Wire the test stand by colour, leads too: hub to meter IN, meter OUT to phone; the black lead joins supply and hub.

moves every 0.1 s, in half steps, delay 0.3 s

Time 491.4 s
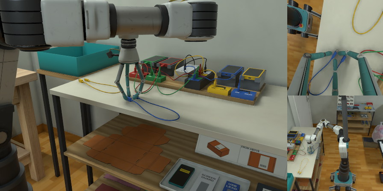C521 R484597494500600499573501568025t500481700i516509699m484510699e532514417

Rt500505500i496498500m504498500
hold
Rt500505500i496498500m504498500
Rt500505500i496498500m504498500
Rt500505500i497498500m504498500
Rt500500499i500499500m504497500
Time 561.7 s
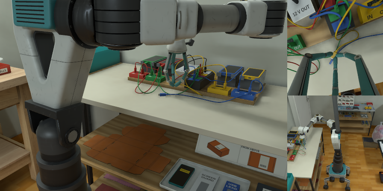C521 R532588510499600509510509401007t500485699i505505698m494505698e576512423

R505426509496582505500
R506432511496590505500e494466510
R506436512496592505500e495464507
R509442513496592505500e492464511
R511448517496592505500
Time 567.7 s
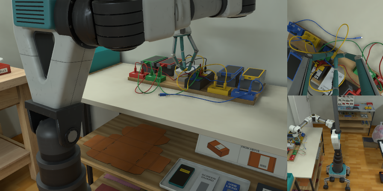C521 R546570523515598490417518553007t500486699i504506697m495506697e565497441

R647504448506500511500e544516416
R647510448505500509500e535518430
R644514447505500509500e529522435
R642520448506500508500e525524444
R629532453506500508500e519526454
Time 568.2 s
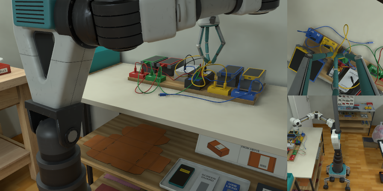C521 R575564513507600494416509553007t500486699i504506697m495506697e575498423

R608546460505500506500
R568556474
R534556487503500501500
R507538496i487487494m513488494
hold
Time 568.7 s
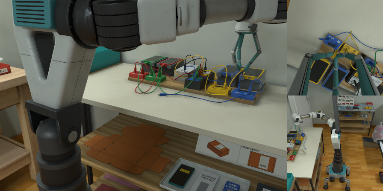C521 R603572502500600499416501554007t500486699i504506697m495506697e579503413

R497502499500500500500
hold
hold
hold
R495496498
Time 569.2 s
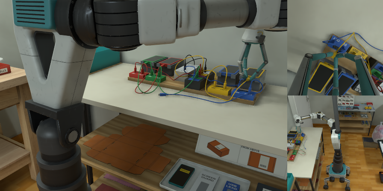C521 R606578501500600499416500554007t500486699i504506698m495506697e580506413

hold
hold
hold
hold
Ri488486493
hold
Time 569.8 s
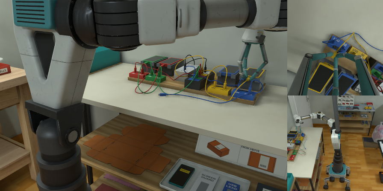C521 R606578501500600499416500554007t500486699i504506698m495506697e580506413

hold
R498504514498506488500t500519493i486486492m514487492
R501510531495512478500i486485492
R502512539492512477500
R505508536493510483500
R504502521i485487492m515488493
R502500508500502496500
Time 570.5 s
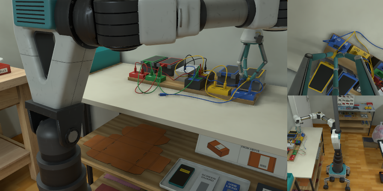C521 R607580504507600497418508557006t500486699i504506697m495506697e578506418

hold
hold
hold
hold
hold
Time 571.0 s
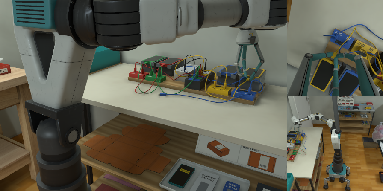C521 R608581508512599495421513559007t500486699i504506697m495506697e577507421

R497496499497500504500
R498496501497498508500
R500496504
R501498506
R500496504498500501500
R500496504
R500498504
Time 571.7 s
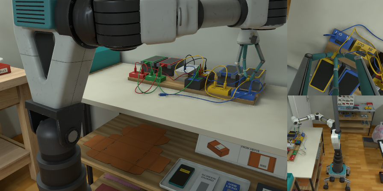C521 R609581508509599494420511559007t500486699i504506697m495506697e576507424

R500498504
R500498504
hold
hold
hold
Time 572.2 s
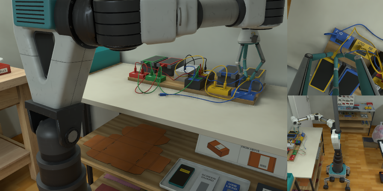C521 R609581509509599493420511559006t500486699i504506698m496506697e575507425

R497498504502496499500t500522492i481486490m516487491
R498498505502492499500
R498498505502490499500i480485490m517486491
R498498505500490500500
R498498505500492500500
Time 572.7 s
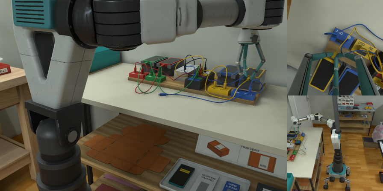C521 R609581509509599493419511557006t500486699i505506698m497506697e575507425

hold
R498498505
hold
hold
hold
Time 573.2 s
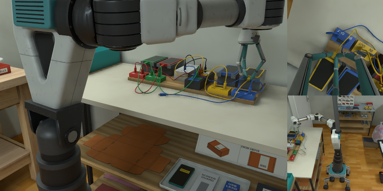C521 R609581509509599494416511553006t500486699i505506698m497506697e575507425

hold
hold
hold
hold
hold
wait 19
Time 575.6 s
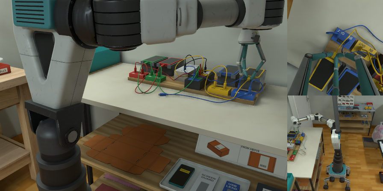C521 R609581509509599494416511553006t500486699i505506698m497506697e575507425

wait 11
R498498505502496499500t500525490i477484487m518485489e498498505
R498498505502492499500t500526490i475483486m520484488e498494505
R497498508500488500500e495496507
R497498508500488500500
hold
hold
